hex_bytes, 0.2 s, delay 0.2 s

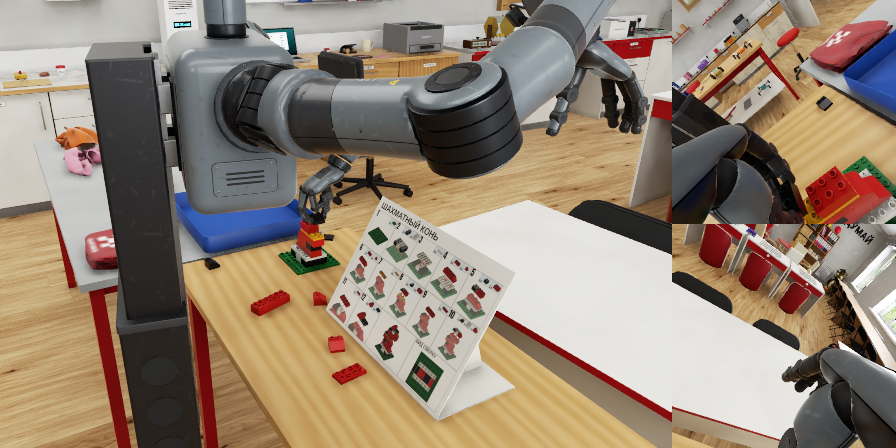R 382 227 888, 1 100 0, 95 -1 30, 96, tips 17 -13 122, 29 106 123, 6 107 125, -18 107 121. L -51 607 1429, 0 100 -1, 88 0 48, 25, tips 16 -24 123, 25 -66 125, 6 -66 125, -13 -42 57. Base. Camera 760, 0 40 91, 100 0 0

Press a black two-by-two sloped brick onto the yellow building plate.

800800800800800800000800800800800800800800800800800800800800800800800800800E41800800800800800800800800800800800800800800800
